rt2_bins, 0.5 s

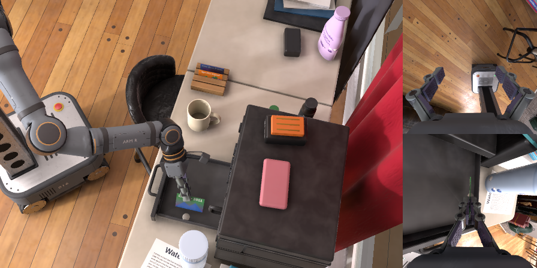R 346 -720 97, -8 -59 -80, -60 -61 51, 1. L 641 216 130, 0 0 -100, 0 -100 0, 106. Camera 122 -1111 1499, 24 35 -91, 85 -52 2

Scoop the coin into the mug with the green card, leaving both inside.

0 128 128 129 134 123 129 255 128 128 128 128 128 128 0
